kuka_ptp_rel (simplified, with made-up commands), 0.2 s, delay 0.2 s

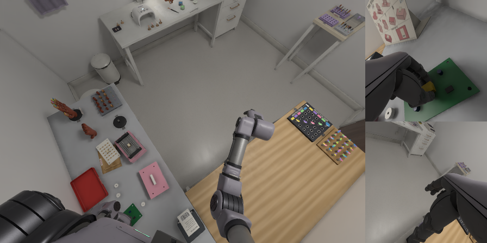R joints 20 -12 81 -12 -64 2, 597 -185 315, 0 0 -100, 100 0 0, 96, tips 15 -12 123, 26 105 124, 5 106 125, -16 106 122, -40 102 103. L joints -43 8 72 52 -56 -149, -144 244 20, -1 0 -100, 39 92 0, 17, tips 15 -29 124, 22 -61 126, 5 -62 125, -12 -42 56, -28 -40 51. Torso joints 745. Base. Camera 212 21 1052, 34 14 -93, 38 -93 0

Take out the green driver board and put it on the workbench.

L: PTP_REL {A1 0.01, A2 0.03, A3 -0.10, A4 0.15, A5 0.04, A6 -0.23}
L: GRIP(11.7)
L: SET_thumb({thumb_x -0.7, thumb_y 13.2, thumb_z 3.4})
L: SET_index({index_x 0.9, index_y -8.0, index_z 1.5})
L: SET_middle({middle_x 0.0, middle_y -5.5, middle_z 2.4})
